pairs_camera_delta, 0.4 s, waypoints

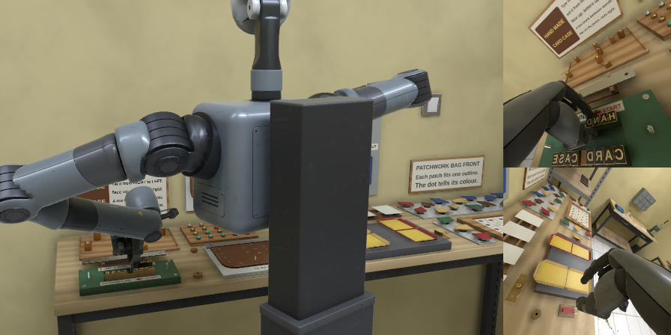R 219 21 1627, -1 98 21, 100 1 -3, 12, tips 16 26 123, 25 66 125, 6 44 75, -13 40 67. L -319 253 1415, -2 97 24, 63 20 -75, 6, tips 16 -30 123, 25 -60 125, 6 -45 64, -14 -43 57. Base. Camera 578, 0 -98 -21

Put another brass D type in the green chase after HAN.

R: position x=+0 y=+0 z=+0 grip=+1 thumb thumb_x=+0 thumb_y=+0 thumb_z=+0 index index_x=+0 index_y=+1 index_z=+0 middle middle_x=+0 middle_y=+0 middle_z=+0 ring ring_x=+0 ring_y=+0 ring_z=+0 | L: position x=+0 y=-28 z=+8 rotation rx=+0.2 ry=+0.0 rz=+0.2 grip=+6 thumb thumb_x=+0 thumb_y=+5 thumb_z=+0 index index_x=+0 index_y=-5 index_z=+0 ring ring_x=+0 ring_y=+0 ring_z=+0 | base forward=+0 left=+0 turn_left=+0.0
